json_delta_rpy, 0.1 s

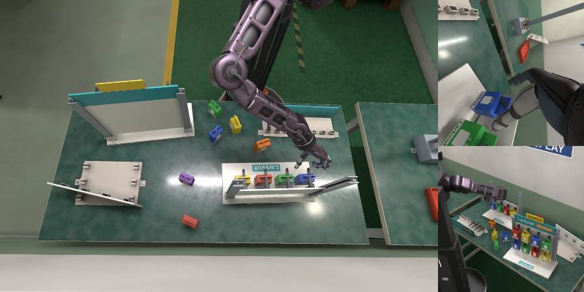R 485 -288 166, 44 -31 -84, 58 81 1, 81, tips 13 -10 104, 19 87 105, 5 89 105, -9 34 64, -17 31 66. Base. Camera 434 -696 920, -25 24 -94, 60 80 4

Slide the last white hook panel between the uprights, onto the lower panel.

{"arm": {"little": {"little_x": -0.4, "little_y": 0.3, "little_z": 1.4}}}
